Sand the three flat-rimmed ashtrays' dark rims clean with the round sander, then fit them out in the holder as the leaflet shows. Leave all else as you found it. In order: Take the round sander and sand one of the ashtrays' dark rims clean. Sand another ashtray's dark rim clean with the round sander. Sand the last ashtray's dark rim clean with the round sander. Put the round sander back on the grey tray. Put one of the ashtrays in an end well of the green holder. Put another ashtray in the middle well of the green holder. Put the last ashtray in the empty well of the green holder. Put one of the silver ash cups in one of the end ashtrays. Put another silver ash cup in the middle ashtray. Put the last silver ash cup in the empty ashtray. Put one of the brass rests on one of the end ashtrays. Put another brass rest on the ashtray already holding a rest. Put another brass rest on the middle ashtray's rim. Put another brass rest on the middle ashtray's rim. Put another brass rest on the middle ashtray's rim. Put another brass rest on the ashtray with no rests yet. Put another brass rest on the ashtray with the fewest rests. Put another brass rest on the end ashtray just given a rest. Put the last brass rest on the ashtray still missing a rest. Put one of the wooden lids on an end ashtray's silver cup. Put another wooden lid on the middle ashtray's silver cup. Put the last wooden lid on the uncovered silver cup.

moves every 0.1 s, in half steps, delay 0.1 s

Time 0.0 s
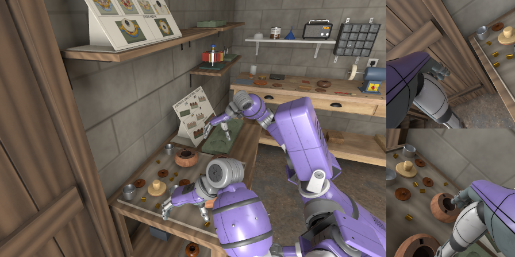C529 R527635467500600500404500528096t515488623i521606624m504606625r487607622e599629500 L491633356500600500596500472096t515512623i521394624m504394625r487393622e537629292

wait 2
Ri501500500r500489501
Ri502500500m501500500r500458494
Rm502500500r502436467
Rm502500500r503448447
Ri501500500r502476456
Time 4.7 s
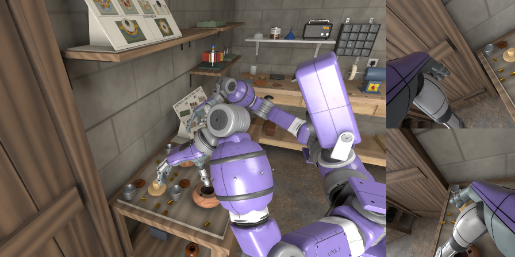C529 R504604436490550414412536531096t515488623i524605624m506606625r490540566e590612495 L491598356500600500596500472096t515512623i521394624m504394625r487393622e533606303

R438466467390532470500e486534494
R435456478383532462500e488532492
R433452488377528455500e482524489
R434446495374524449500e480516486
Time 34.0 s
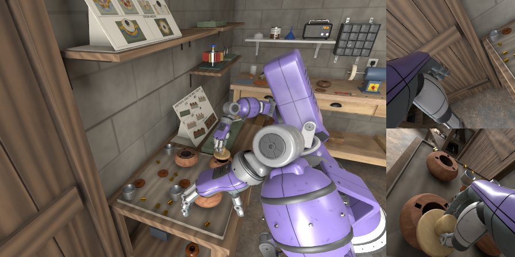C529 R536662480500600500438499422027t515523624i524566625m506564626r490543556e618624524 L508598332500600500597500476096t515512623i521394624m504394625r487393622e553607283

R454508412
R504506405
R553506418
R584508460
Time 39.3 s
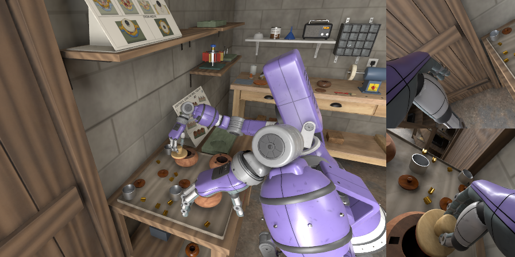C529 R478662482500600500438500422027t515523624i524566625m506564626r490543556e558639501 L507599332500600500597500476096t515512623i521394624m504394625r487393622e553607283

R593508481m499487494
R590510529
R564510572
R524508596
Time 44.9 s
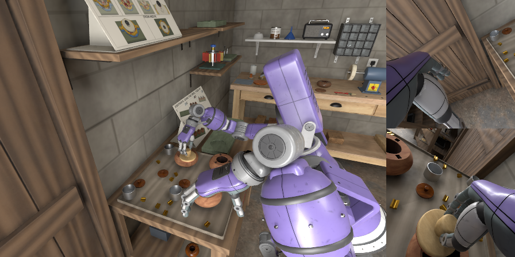C529 R490662477499600501437500422027t515523623i524566625m505564625r490543556e566649503 L508598331500600500597500476096t515512623i521394624m504394625r487393622e553607283

R519510596
R468510590
R428510567
R407510519
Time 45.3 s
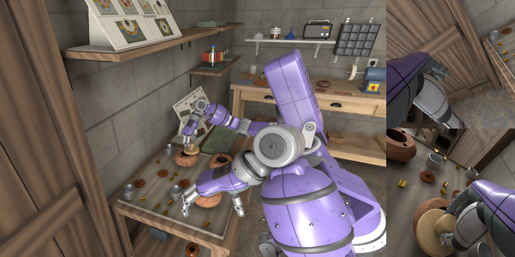C529 R493662495499600499438499422027t515523624i524567625m505564625r490543556e572647508 L508598332500600500597500476096t515512623i521394624m504394625r487393622e553607283

R405510472
R439508429
R474508411
R494508433
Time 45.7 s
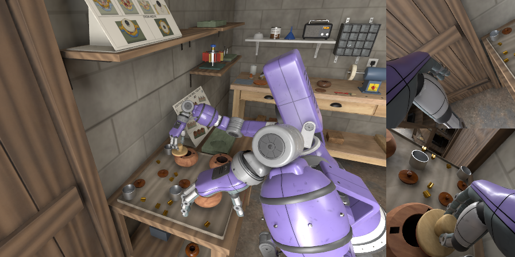C529 R478662487500600500438500422027t515523624i524566625m505564625r490543556e557640499 L507599332500600500597500476096t515512623i521394624m504394625r487393622e553607283

hold
hold
hold
R519510486
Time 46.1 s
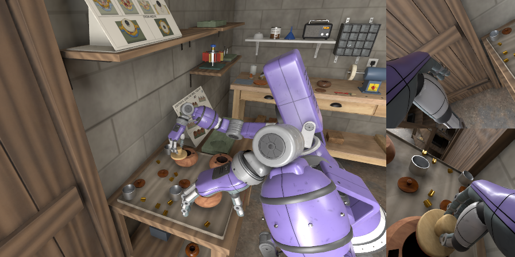C529 R477662482499600500437500422027t515523624i524566625m505564625r490543556e557643497 L508598332500600500597500476096t515512623i521394624m504394625r487393622e553607283

R556510464
R584508474
R597510510
R579510556
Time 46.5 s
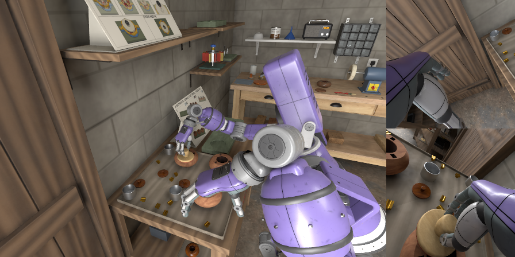C529 R489662477499600500438500422027t514523623i524566625m505564625r490543556e564648501 L508599331500600500597500476096t515512623i521394624m504394625r487393622e553607283

R539510589
R492510596
R444510582
R414510542
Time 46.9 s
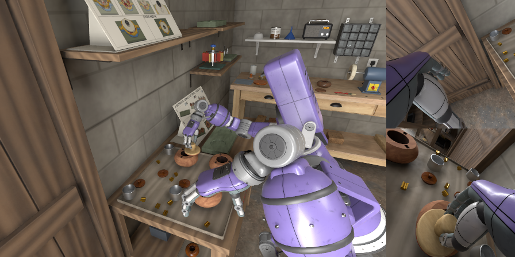C529 R495662493499600499438499422027t515523623i524567625m505564625r490543556e573648508 L508598331500600500597500476096t515512623i521394624m504394625r487393622e553607283

R401510494t502525493i497487496
R422508446
R457508413
R506508404
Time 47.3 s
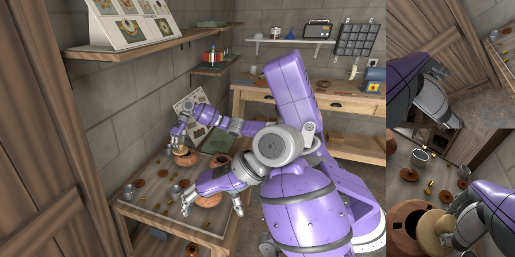C529 R478662490500600500438500422027t515523624i523566625m505563625r490543556e558640500 L508598332500600500597500476096t515512623i521394624m504394625r487393622e553607283

R556510421
R587510460
R597510510
R578510554
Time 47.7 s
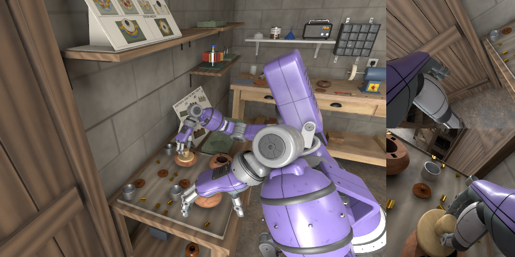C529 R487662477499600501437500422027t515523624i523566625m505563625r490543556e564649501 L508598331500600500597500476096t515512623i521394624m504394625r487393622e553607283

R542510589
R492510596
R444510585
R414510542
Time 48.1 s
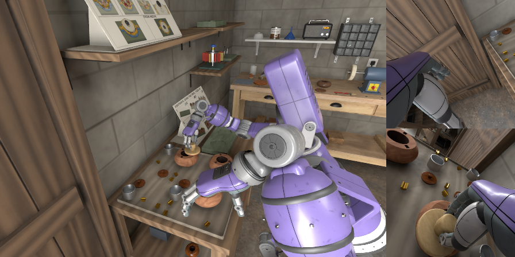C529 R495662493499600499438499422027t516523624i523567625m505563625r490543556e572649507 L508598332500600500597500476096t515512623i521394624m504394625r487393622e553607283

R403510493
R422508446
R456508411
R485508417t499526492i499488497m501489495
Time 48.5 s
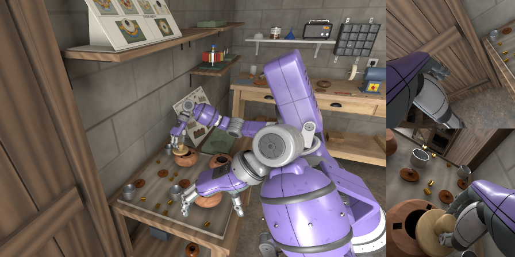C529 R478662490500600500438500422027t516523624i523567625m505563625r490543556e557640499 L508598332500600500597500476096t515512623i521394624m504394625r487393622e553607283

R500508455
hold
hold
hold
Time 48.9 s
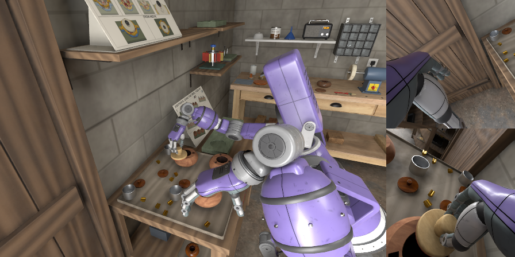C529 R477662481499600500437500422027t514523624i523566625m506564625r490543556e556643497 L508598332500600500597500476096t515512623i521394624m504394625r487393622e553607283

R521508487
R556508466
R584510474t503525493
R596510511
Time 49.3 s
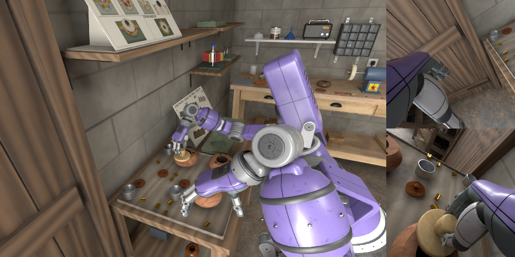C529 R484662477499600500438499422027t513524624i524566625m507564625r490543556e560647498 L507599332500600500597500476096t515512623i521394624m504394625r487393622e553607283

R576510555
R540510590
R490510597
R443510583
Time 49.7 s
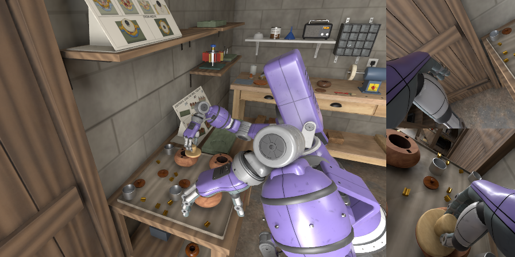C529 R497662486498600500438499422027t514524624i524567625m507565625r490543556e573651506 L508598331500600500597500476096t515512623i521394624m504394625r487393622e553607283

R414510539
R403510490
R422510446
R458508411t503526492
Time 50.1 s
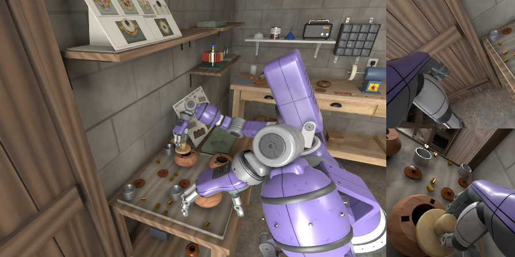C529 R480662494500600499438499422027t515523624i523566625m507564625r490543556e560641501 L508598332500600500597500476096t515512623i521394624m504394625r487393622e553607283

R508508407
R557508423
R587510462
R596510511
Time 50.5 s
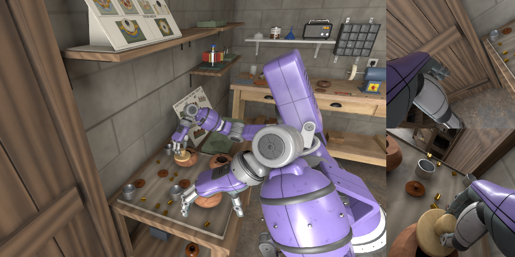C529 R484662477499600500438500422027t514523624i523567625m507564625r490543556e560647498 L508599331500600500597500476096t515512623i521394624m504394625r487393622e553607283

R577510557
R540510590
R492510596t504525493i498487496
R443510580
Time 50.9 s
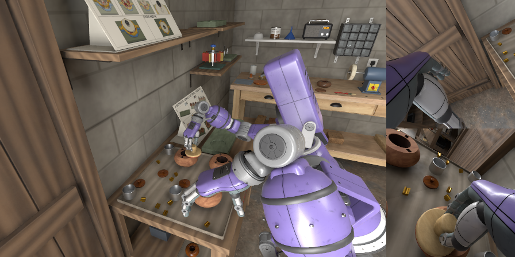C529 R497662489499600500438499422027t515524624i524567625m507564625r490543556e572651506 L508598331500600500597500476096t515512623i521394624m504394625r487393622e553607283

R411510542
R401510492
R421508444
R457508410t500526492m499490496
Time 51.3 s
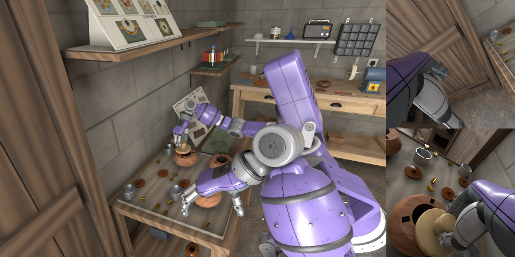C529 R480662494500600499438499422027t518523624i523567625m507563625r490543556e560642501 L508598332500600500597500476096t515512623i521394624m504394625r487393622e553607283

R488508417
R500508455
hold
hold
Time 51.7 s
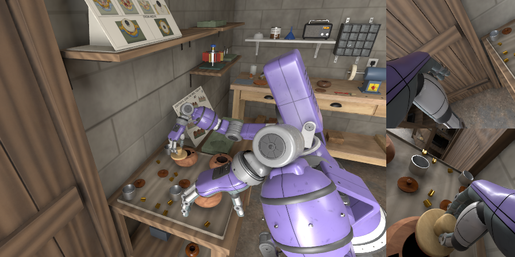C529 R477662481499600500437500422027t516523624i523567625m506563625r490543556e556644496 L508598332500600500597500476096t515512623i521394624m504394625r487393622e553607283

hold
R519508486
R556508466
R588510475
R597510513
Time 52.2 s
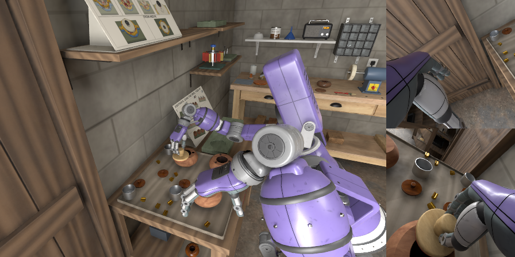C529 R480662479499600500438499422027t516523624i523567625m506563625r490543556e559648498 L507599332500600500597500476096t515512623i521394624m504394625r487393622e553607283

R577510557t501525493m500489496
R537508590
R488510594
R441510582
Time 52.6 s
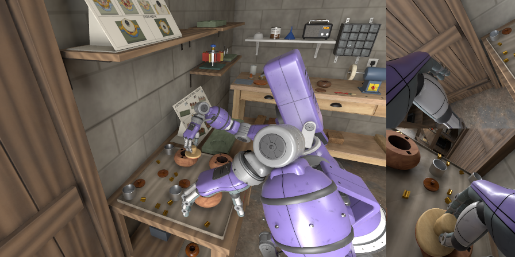C529 R497662487499600500438499422027t516524624i523567625m506564625r490543556e572652506 L508598331500600500597500476096t515512623i521394624m504394625r487393622e553607283

R414510539
R403510490
R424510445
R458508411
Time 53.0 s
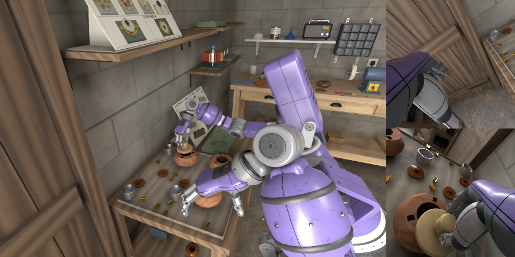C529 R482662496500600499438499422027t516523624i523567625m506563625r490543556e559642500 L508598332500600500597500476096t515512623i521394624m504394625r487393622e553607283

R508508407
R556510421
R587510462
R599510511
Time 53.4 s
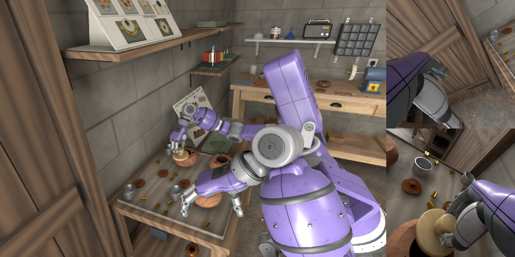C529 R482662478499600500438500422027t515523624i523566625m506563625r490543556e559648497 L507599331500600500597500476096t515512623i521394624m504394625r487393622e553607283

R577510557
R537510590
R488510594
R443510580
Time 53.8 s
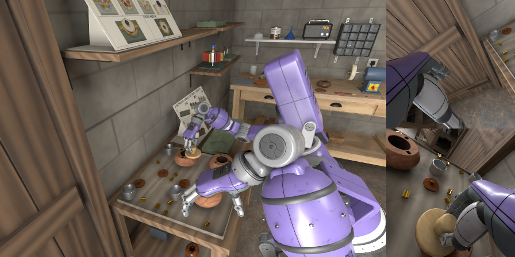C529 R497662487499600500438499422027t515523624i523567625m506564625r490543556e572652505 L508598331500600500597500476096t515512623i521394624m504394625r487393622e553607283

R414510539
R403510490
R421510444
R457508410
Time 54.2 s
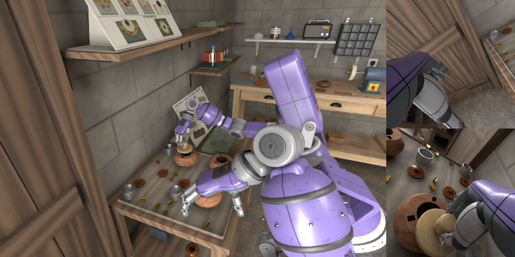C529 R482662496500600499438499422027t516523624i523566625m507563625r490543556e559642500 L508598332500600500597500476096t515512623i521394624m504394625r487393622e553607283

R489508419
R498510453
R501510486
hold
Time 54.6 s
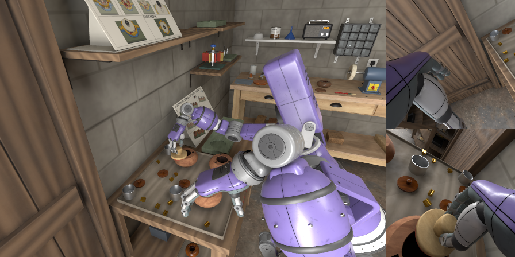C529 R477662482499600500437500422027t515523624i523566625m506563625r490543556e555644495 L508598332500600500597500476096t515512623i521394624m504394625r487393622e553607283

hold
R499494499
R497478497
R496474493500504500500
